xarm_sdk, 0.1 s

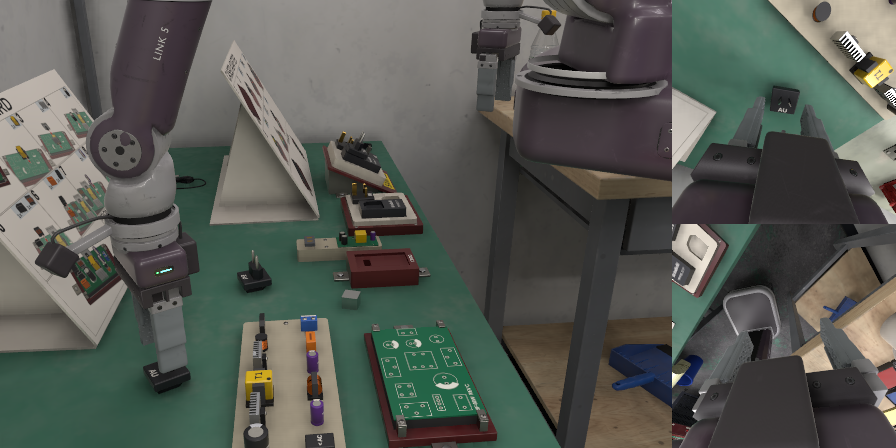R 294 -306 192, 0 0 -100, 0 -100 0, 94. L 414 414 49, -1 -1 -100, -90 44 0, 51. Base. Camera -36 801 422, 47 -79 -39, -86 -51 -1
right.set_servo_cartesian([293.6, -305.6, 191.5, -179.8, 0.1, 0.1])
right.set_gripper_position(850)
left.set_servo_cartesian([414.1, 414.0, 49.2, 179.8, -0.7, -116.2])
left.set_gripper_position(460)
base.move(0.0, 0.0, 0.0)

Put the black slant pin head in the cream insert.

right.set_servo_cartesian([294.0, -305.4, 191.5, -179.8, 0.1, 0.1])
left.set_servo_cartesian([413.5, 412.9, 23.0, 179.8, -0.6, -115.7])
base.move(0.0, -0.1, 0.0)
